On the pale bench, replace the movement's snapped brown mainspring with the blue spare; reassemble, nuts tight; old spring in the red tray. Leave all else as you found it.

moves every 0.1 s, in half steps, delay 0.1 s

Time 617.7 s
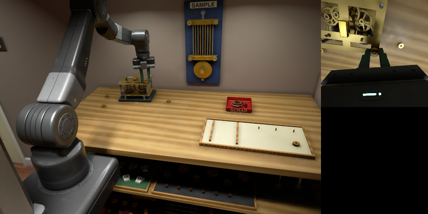C528 R469624544500600500600500500023e434521470

hold
hold
R500500497500498500510
R500500497500498500508
hold
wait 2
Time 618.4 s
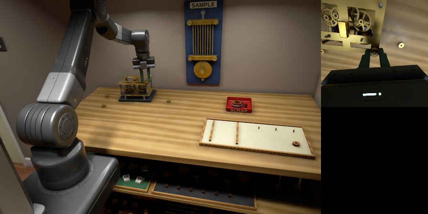C528 R469624544500600500600500500028e434521470

R499498499
R499496499500474500500
R499496499500426500500
R499498499500392500500
R499500499500382500500
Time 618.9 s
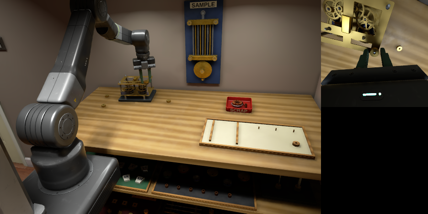C528 R469624544500600500594500535031e434521470

R499498499500380500500
R500498497500380500500
R500498497500380500500
R501498499500380500500
R500498500500378500500
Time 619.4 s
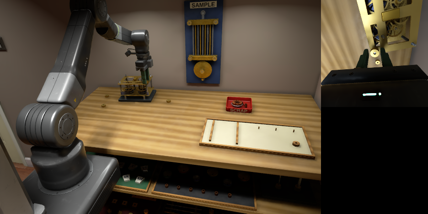C528 R469624544500600500510500599031e434521470

R499498499500378500500
R499498499500380500500
R500498497500380500500
R500500497500380500500
R500500497500380500500
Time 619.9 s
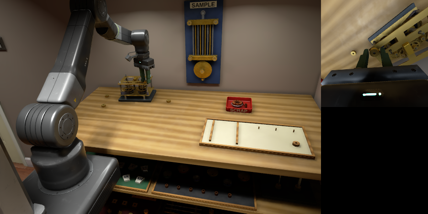C528 R469624544500600500415500552031e434521470

R499498499500380500500
R499498499500380500500
R499498499500380500500
R500498497500380500500
R500498497500380500500
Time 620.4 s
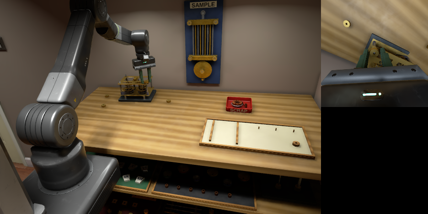C528 R469624544500600500415500447031e434521470

R500498497500380500500
R499498499500380500500
R499498499500380500500
R499498499500380500500
R500498497500378500500
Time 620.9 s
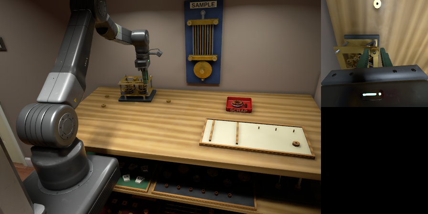C528 R469624544500600500510500401031e434521470

R500500497500406500500
R499500499500454500500
R499498499
hold
hold
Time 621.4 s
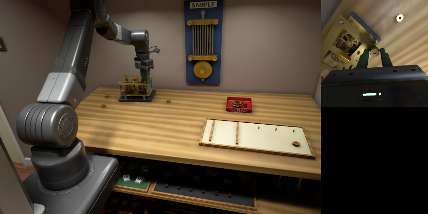C528 R469624544500600500561500420031e434521470

hold
R501498499500500500470
hold
hold
hold
hold
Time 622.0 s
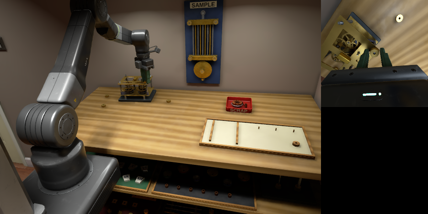C528 R469624544500600500560500420023e434521470

hold
R497500497500508500500
R497500497500550500500
R499500499500594500500
R499500499500616500500
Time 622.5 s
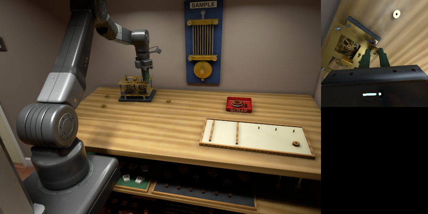C528 R469624544500600500529500404022e434521470

R499500499501620499500
R499500499501620499500
R499500499500620500500
R499500499500620500500
R499500499500620500500
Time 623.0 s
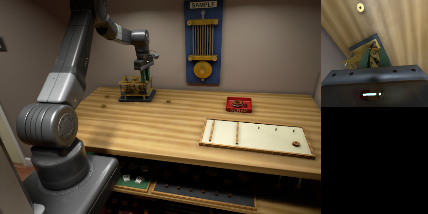C528 R469624544500600500427500432022e434521470

R499500499500622500500
R499500499500622500500
R499500499501620499500
R499500499501620499500
R499500499500620500500
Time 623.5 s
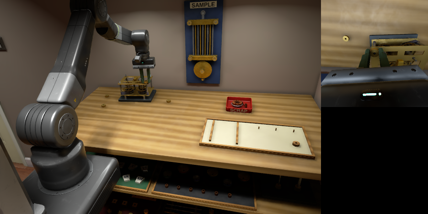C528 R469624544500600500407500536022e434521470

R499500499500620500500
R499500499500620500500
R499500499500620500500
R500500497500620500500
R500500497500622500500
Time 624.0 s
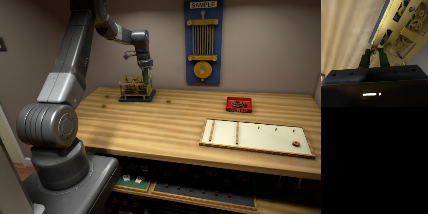C528 R469624544500600500491500600022e434521470

R500500497500622500500
R500500497500620500500
R500500497500620500500
R500500497500620500500
R500500497500620500500
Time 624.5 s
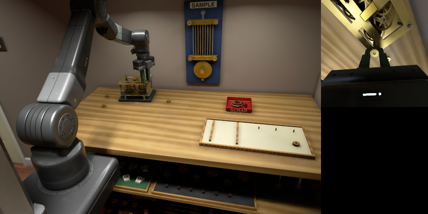C528 R469624544500600500586500552022e434521470

R500500497500612500500
R500500497500572500500
hold
R500500497500504500500
hold
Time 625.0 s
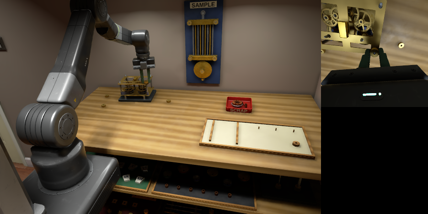C528 R469624544500600500600500500022e434521470

R500500497500500500510
R500500497500500500508
hold
hold
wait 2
R499496499500490500500
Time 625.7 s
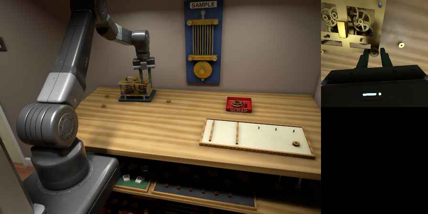C528 R469624544500600500600500500030e434521470

R499496499500450500500
R499498499500406500500
R499498499500384500500
R499498499500380500500
R499498499500380500500
